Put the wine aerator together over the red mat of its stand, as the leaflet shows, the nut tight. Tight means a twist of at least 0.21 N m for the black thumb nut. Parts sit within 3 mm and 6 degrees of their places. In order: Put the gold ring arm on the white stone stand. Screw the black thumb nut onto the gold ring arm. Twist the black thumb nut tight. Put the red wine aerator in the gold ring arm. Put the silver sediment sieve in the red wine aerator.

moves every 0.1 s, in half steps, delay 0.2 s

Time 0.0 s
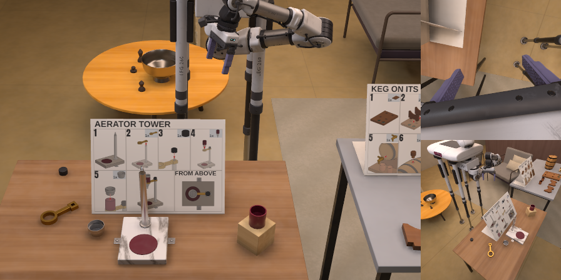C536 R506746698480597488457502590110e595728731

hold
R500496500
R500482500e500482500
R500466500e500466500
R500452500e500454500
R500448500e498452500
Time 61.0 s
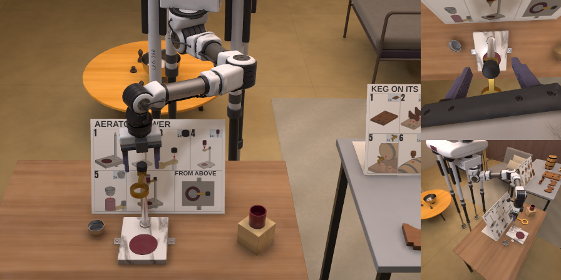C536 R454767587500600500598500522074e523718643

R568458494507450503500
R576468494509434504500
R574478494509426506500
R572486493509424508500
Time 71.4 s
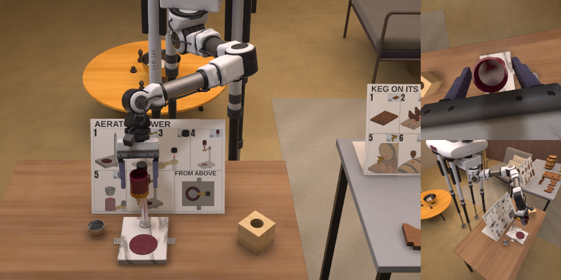C536 R454766563504589455400500492074e523710644

R491448515
R477438524
R450444537500506500500
R422456546500512500500
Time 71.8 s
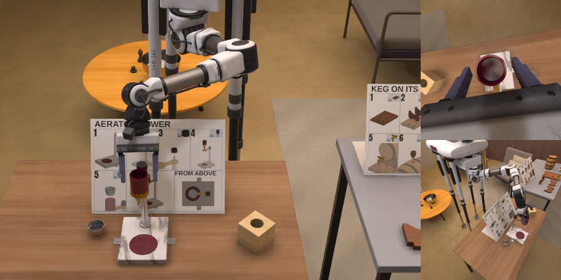C536 R454760565504589455400500492074e523707645

R407486552502518498500
R405516551500518498500
R418552546500520500500
R432576538500522502500
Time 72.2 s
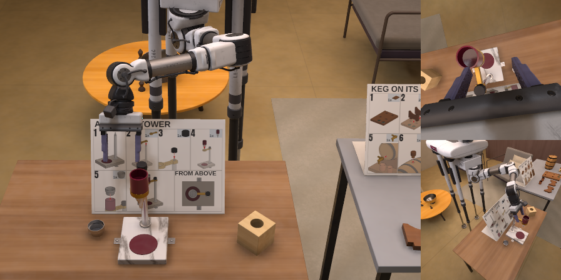C536 R440751574501589455400500499074e518702644

R448594529500522500500
R459604521500522500500
R471610515500522500500
R479612512500522500500
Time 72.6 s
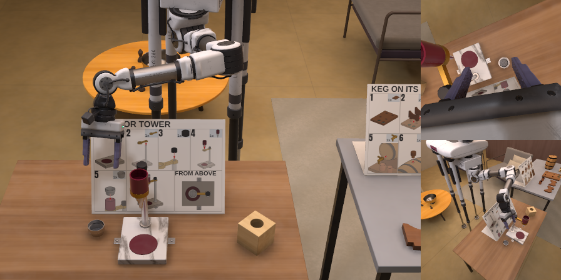C536 R425765582494589455401501514074e512708640

R484612509500522500500
R489610506500520502500
R493602503500518502500
R496590501500514500500
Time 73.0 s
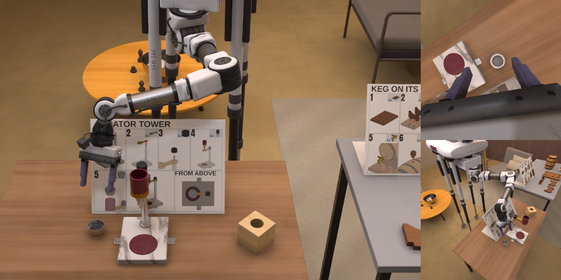C536 R420789585487589457405501530074e511720637

R498570502500510500500
R498554502500508500500
R500532500
R500512500
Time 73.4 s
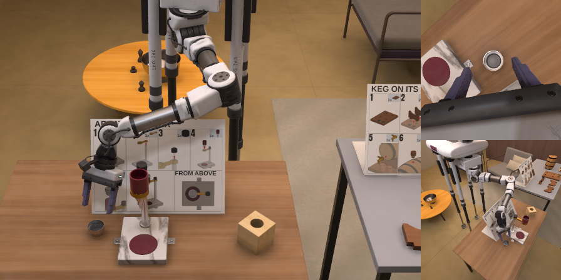C536 R418808585482589459408500540074e511731637

hold
hold
R496518491
R491536484
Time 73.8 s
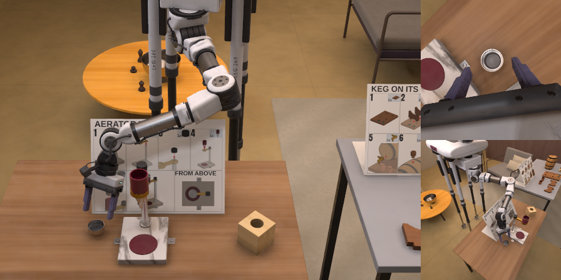C536 R418812585481589459409500542074e511733637

R490542486
R496538491
R498530498500500502500
R500524500
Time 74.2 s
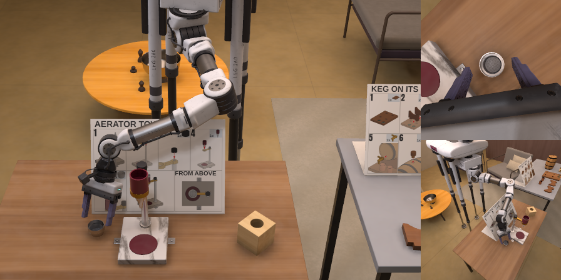C536 R417818583482589459409500541074e508737636

R500514500
hold
hold
hold
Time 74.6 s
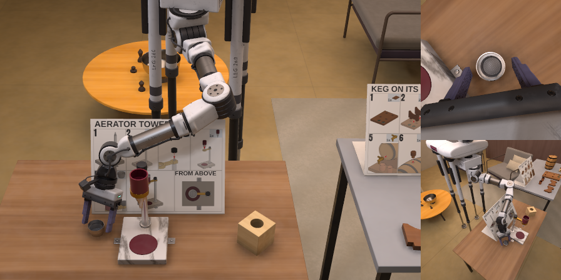C536 R417823582481589459409499541074e508741636

R500500500500500500460
R500500500500500500460
R500500500500500500460
R500500500500500500460
R500500500500500500460
R500500500500500500490
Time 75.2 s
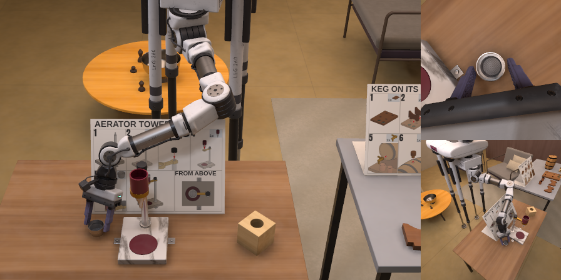C536 R417823582481589459409499541052e508741636

R500488500500500500490
R500468500500500500490
R500444498
R502422500
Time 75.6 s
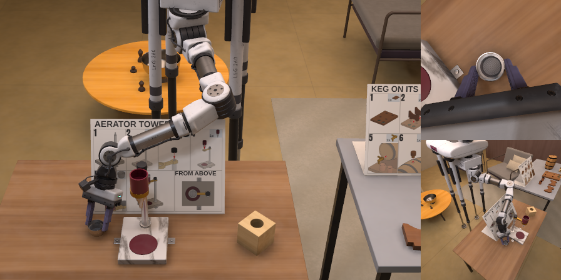C536 R417822582481589459409499541049e508740636

R504402499
R507390497
R511384494e513432507
R515384495e518430512
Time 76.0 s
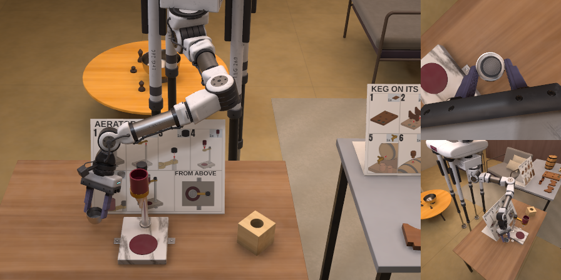C536 R417807582481589459409500541049e510732637

R520386492
R525388488
R532390484
R540392481
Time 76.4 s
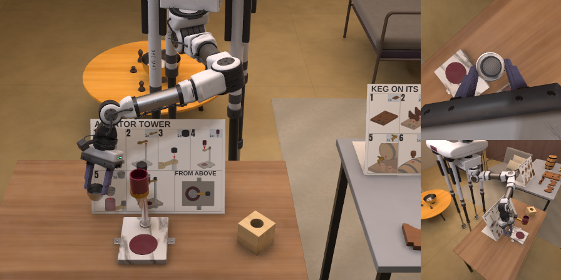C536 R420782581481589459409500542049e514718639

R549396477
R560404473
R571420469
R582438463
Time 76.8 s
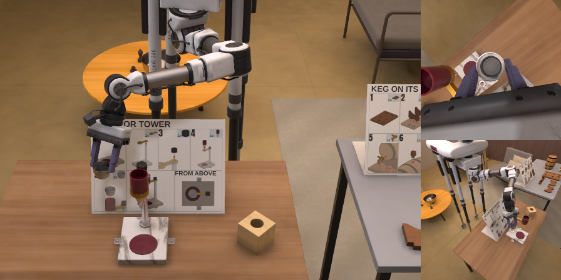C536 R429760577481589459409500541049e519708643

R580462462
R571486467
R556504474
R543514479
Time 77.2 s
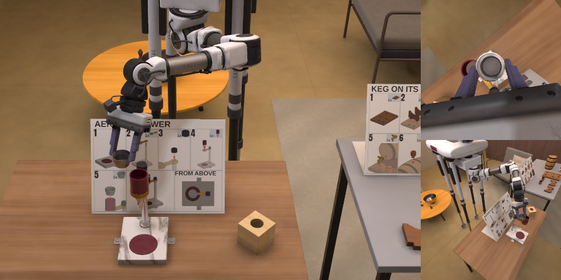C536 R445746570481589459409500541049e527704648

R527514487
hold
hold
hold
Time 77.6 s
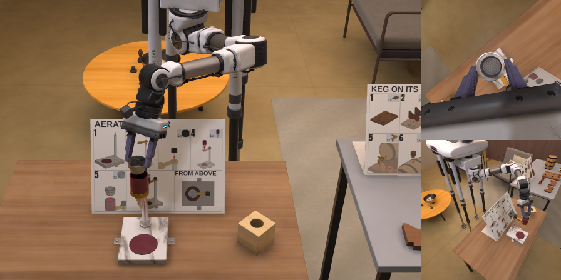C536 R454748566481589459409499541049e531706650

hold
R500502500
R500504500
R500508500
R500510500
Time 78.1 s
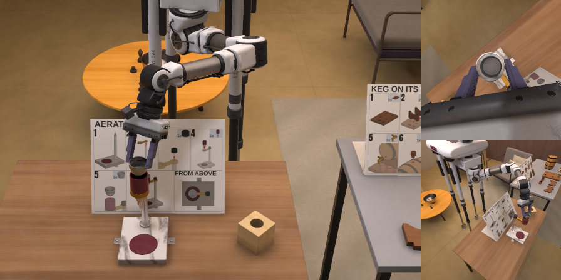C536 R454748565481589459409500541049e531706650

R500510500
R500510500
R498510500
R498510500
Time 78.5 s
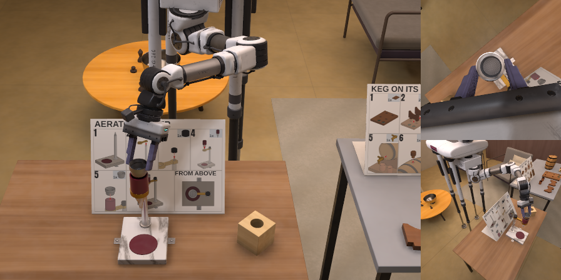C536 R454750565481589459409500541049e531707650

R500510500
R500510500
R500510500
R500510502
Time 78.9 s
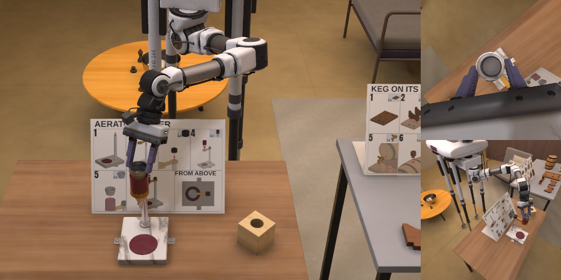C536 R454752565481589459409500541049e531708650

R502510500
R502510500
R500508500
hold
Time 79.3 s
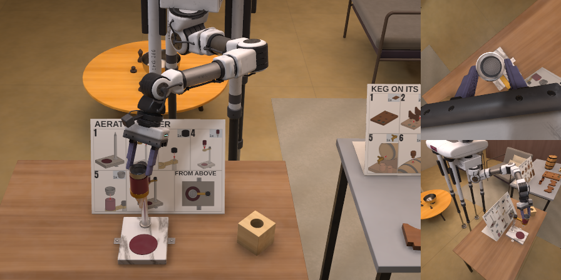C536 R454754565481589459409500541049e532709650

R500502500
hold
hold
R500502500500500500536
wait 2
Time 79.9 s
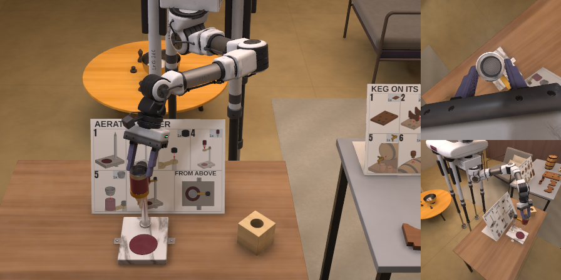C536 R454755565481589459409500541049e532710650

hold
hold
hold
R500490500
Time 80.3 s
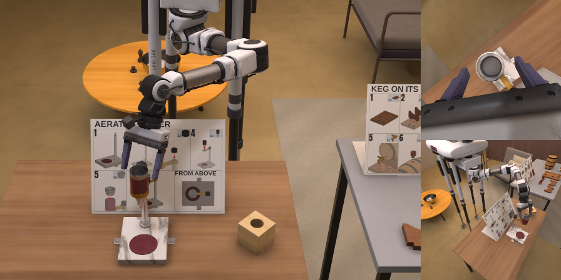C536 R454756566481589459409500541085e532710650

R502472502
R504454511
R510440522
R514434533
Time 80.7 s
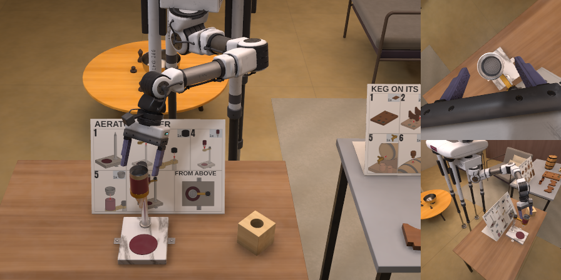C536 R455752566481589459409500541085e532709650

R522438543
R521448549
R522460547
R514476533
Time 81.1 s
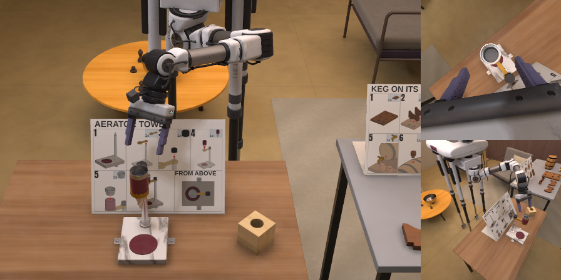C536 R458739573481589459409500541085e535702655

R507490516
hold
hold
hold
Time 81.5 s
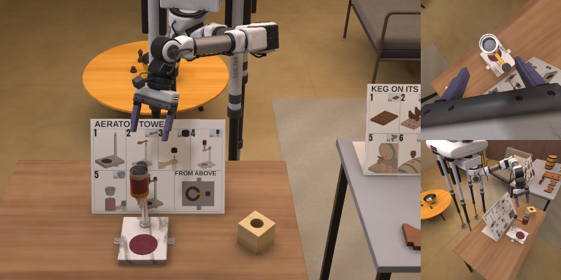C536 R460734579481589459409500541085e539699660

hold
hold
hold
hold
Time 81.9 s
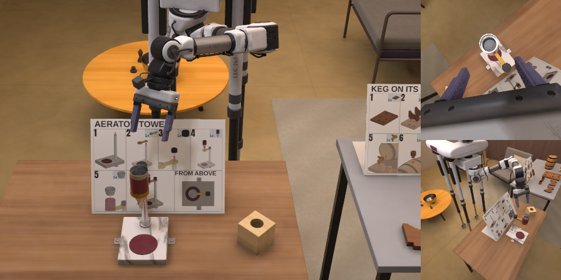C536 R460734579481589459409500541085e539699660

hold
hold
hold
hold
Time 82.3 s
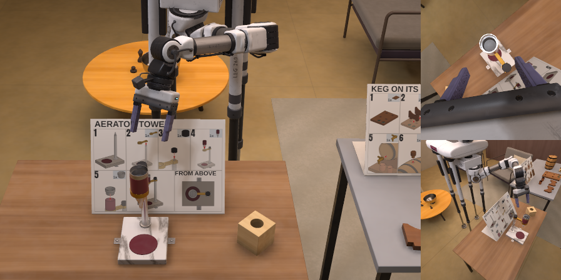C536 R460734579481589459409500541085e539699660

done
